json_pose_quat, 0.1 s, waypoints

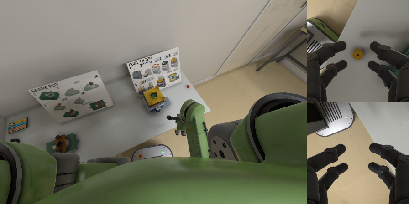R 236 -193 184, 0 0 -100, 95 -32 0, 37, tips 18 -27 146, 18 26 147, -18 26 146, -18 -26 146. L 132 515 55, 0 0 -100, 71 70 0, 37, tips 19 26 146, 18 -26 147, -18 -26 147, -18 26 147. Base. Camera 92 -10 858, 44 -7 -89, -17 -99 0
{"right": {"position": [0.236, -0.193, 0.184], "rotation": [0.002, 0.814, 0.581, 0.001], "gripper": 0.037, "thumb": [0.018, -0.027, 0.146], "index": [0.018, 0.026, 0.147], "middle": [-0.018, 0.026, 0.146], "ring": [-0.018, -0.026, 0.146]}, "left": {"position": [0.132, 0.515, 0.055], "rotation": [0.001, -0.388, -0.922, 0.001], "gripper": 0.037, "thumb": [0.019, 0.026, 0.146], "index": [0.018, -0.026, 0.147], "middle": [-0.018, -0.026, 0.147], "ring": [-0.018, 0.026, 0.147]}, "base": [0.000, 0.000, 0.000]}

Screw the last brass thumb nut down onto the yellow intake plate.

{"right": {"rotation": [0.000, 0.810, 0.586, -0.002], "gripper": 0.038, "thumb": [0.018, -0.027, 0.147], "index": [0.018, 0.027, 0.146], "middle": [-0.018, 0.025, 0.146], "ring": [-0.018, -0.025, 0.147]}, "left": {"position": [0.132, 0.517, 0.042], "gripper": 0.038, "thumb": [0.019, 0.027, 0.146], "index": [0.018, -0.027, 0.147], "middle": [-0.018, -0.026, 0.146], "ring": [-0.018, 0.026, 0.146]}}
